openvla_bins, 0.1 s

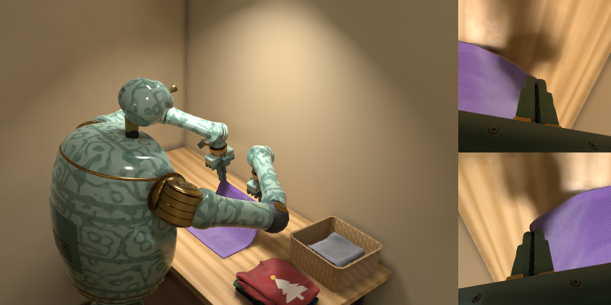R 126 190 1751, 9 84 54, -75 41 -52, 3. L -26 100 1920, 11 84 54, 76 -42 50, 3. Base. Camera 1041, 6 -91 -42

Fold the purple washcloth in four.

134 133 137 130 129 125 0 135 134 137 129 129 127 1 128 128 128
